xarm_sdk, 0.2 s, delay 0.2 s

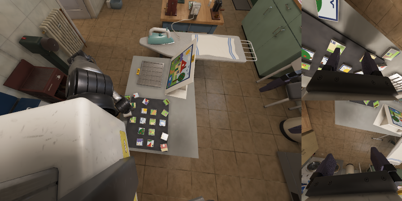R 499 43 589, 0 0 -100, 0 100 0, 94. L 64 281 67, 0 0 -100, -4 100 0, 60. Base. Head 75 69. Camera 174 54 813, 9 35 -93, 97 -26 0
right.set_servo_cartesian([499.2, 42.7, 588.5, 179.9, 0.0, 180.0])
right.set_gripper_position(850)
left.set_servo_cartesian([63.8, 281.2, 67.0, 179.9, 0.1, -177.9])
left.set_gripper_position(543)
base.move(0.0, 0.0, 0.0)
head.move(75.0, 68.7)

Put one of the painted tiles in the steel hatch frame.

right.set_servo_cartesian([499.2, 42.7, 588.5, 179.9, 0.1, 180.0])
left.set_servo_cartesian([-12.5, 220.2, 56.9, 180.1, 0.0, -177.9])
head.move(75.0, 68.6)
